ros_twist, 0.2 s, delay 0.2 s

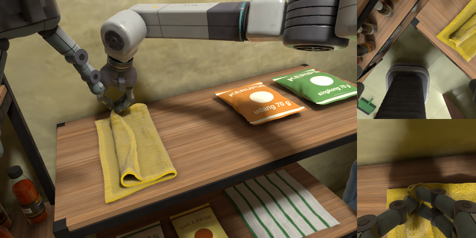R 795 -382 902, 44 -9 -89, -59 -78 -21, 0, tips 0 -8 145, 12 7 146, -12 6 146. L 558 -73 1102, 0 0 -100, 0 -100 0, 126, tips 0 75 145, 12 -74 147, -12 -74 147. Camera 270 80 1244, 48 -71 -51, -85 -52 -9

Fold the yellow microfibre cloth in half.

right_twist: {linear: {x: -0.140, y: -0.051, z: 0.094}, angular: {x: 0.01, y: 0.03, z: -0.01}}
right_gripper: {position: 0.000}
right_thumb: {thumb_x: 0.000, thumb_y: 0.000, thumb_z: 0.000}
right_index: {index_x: 0.000, index_y: 0.000, index_z: 0.000}
right_middle: {middle_x: 0.000, middle_y: 0.000, middle_z: 0.000}
left_twist: {linear: {x: -0.002, y: -0.001, z: 0.001}, angular: {x: 0.00, y: 0.00, z: 0.00}}
left_gripper: {position: 0.126}
left_thumb: {thumb_x: 0.000, thumb_y: 0.000, thumb_z: 0.000}
left_index: {index_x: 0.000, index_y: 0.000, index_z: 0.000}
left_middle: {middle_x: 0.000, middle_y: 0.000, middle_z: 0.000}
